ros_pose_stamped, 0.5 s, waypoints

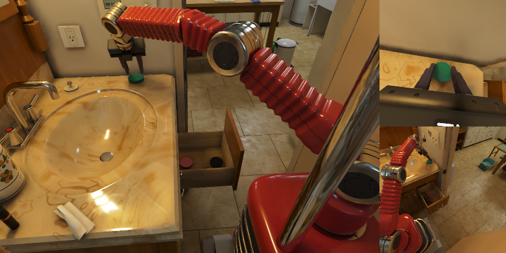R 623 586 994, 51 0 -86, 2 -100 1, 49. Camera -305 417 1440, 77 -5 -64, -7 -100 -1
pose: {position: {x: 0.6225, y: 0.5865, z: 0.9938}, orientation: {x: 0.965, y: 0.010, z: 0.262, w: 0.002}}
gripper: {position: 0.0487}

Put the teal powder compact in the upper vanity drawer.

pose: {position: {x: 0.6156, y: 0.5860, z: 0.9975}, orientation: {x: 0.965, y: 0.001, z: 0.262, w: 0.004}}
gripper: {position: 0.0877}
